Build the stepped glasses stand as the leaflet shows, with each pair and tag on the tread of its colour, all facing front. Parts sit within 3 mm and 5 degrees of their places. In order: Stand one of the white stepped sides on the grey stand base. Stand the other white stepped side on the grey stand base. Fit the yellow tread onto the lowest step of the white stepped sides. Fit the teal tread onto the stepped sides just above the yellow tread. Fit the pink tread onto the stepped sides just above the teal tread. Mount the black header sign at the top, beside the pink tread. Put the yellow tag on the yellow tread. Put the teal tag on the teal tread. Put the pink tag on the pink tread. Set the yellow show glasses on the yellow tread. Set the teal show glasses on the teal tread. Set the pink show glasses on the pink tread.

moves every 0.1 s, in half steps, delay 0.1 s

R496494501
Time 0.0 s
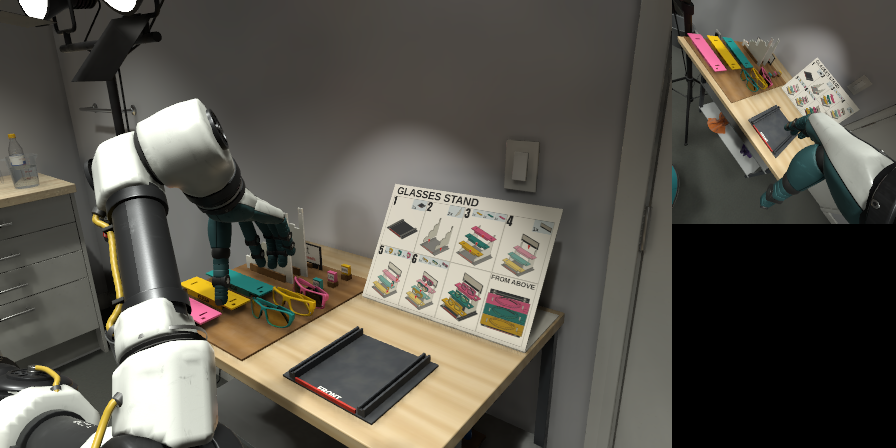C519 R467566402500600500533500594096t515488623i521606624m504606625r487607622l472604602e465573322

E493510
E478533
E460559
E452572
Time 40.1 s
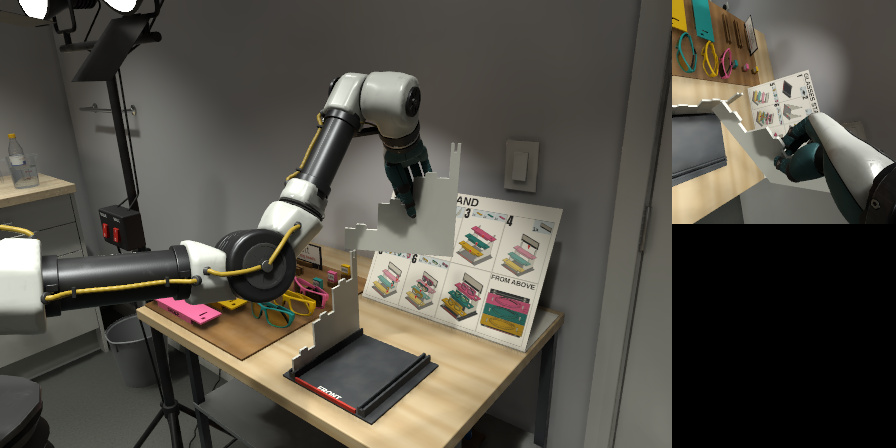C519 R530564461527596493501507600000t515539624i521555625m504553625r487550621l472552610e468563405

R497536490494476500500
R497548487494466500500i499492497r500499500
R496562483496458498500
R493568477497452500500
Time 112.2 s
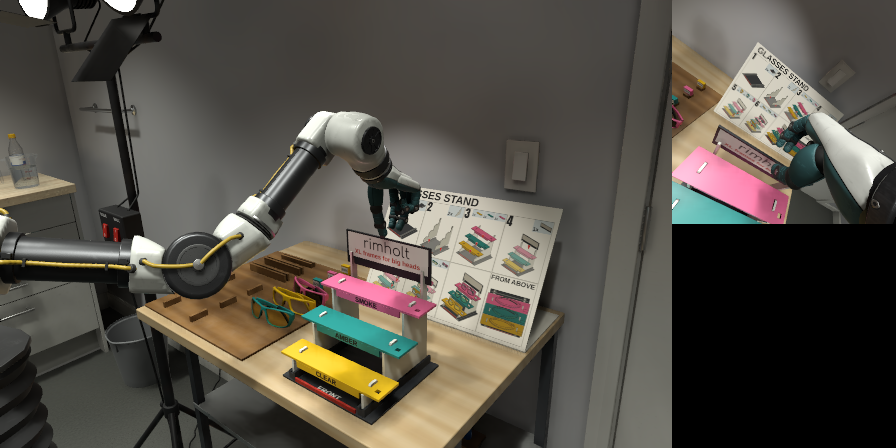C519 R521574475503600507566493575026t515527624i524567626m506567625r490540566l478540559e444568421

hold
hold
hold
hold
hold
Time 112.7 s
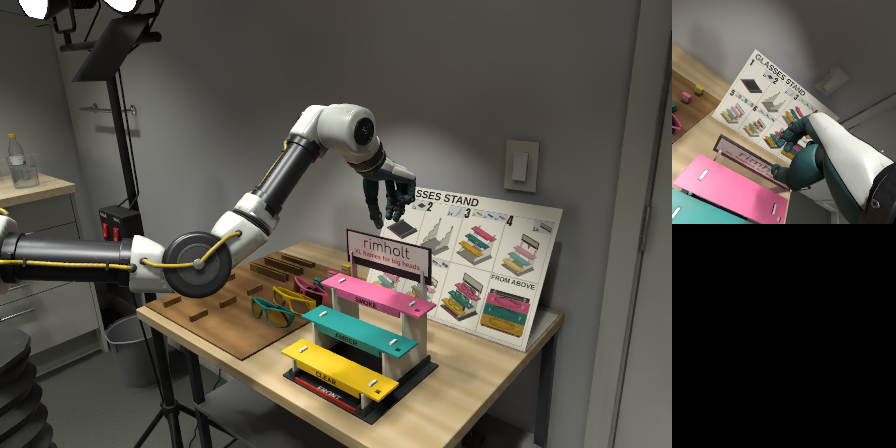C519 R520572476504600508567491574026t515526624i524567626m506567625r490540566l479540559e444568421

R496494499 B505503503
B514509509
R495496506500500500500 B524516515
B532522520
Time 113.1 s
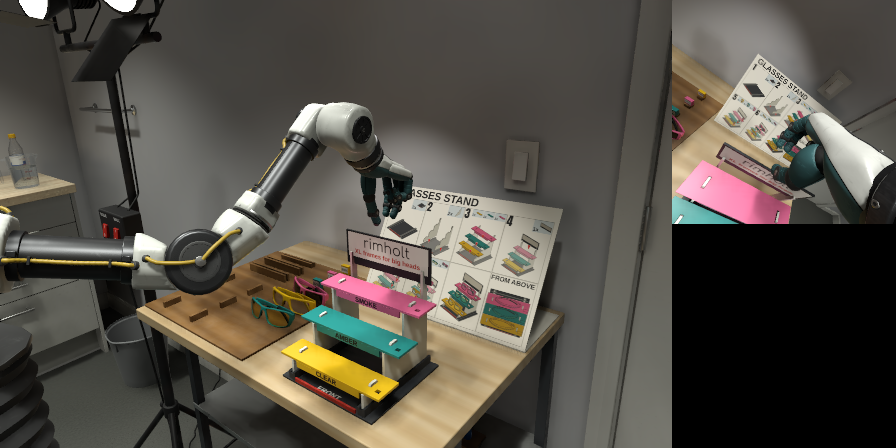C519 R517571485503600509565491576026t515526624i524567626m506567625r490540566l479540559e442568431

B537525524
B541528527
B541528527
B540527526
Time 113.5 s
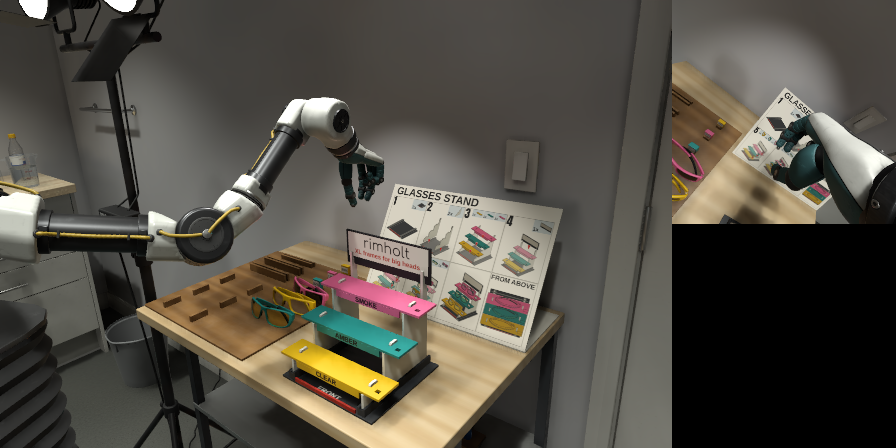C519 R506572523503600509559491580026t515526624i524567626m506567625r490540566l479540559e435568461

B536525524
B530521520
B523515515
B513508508
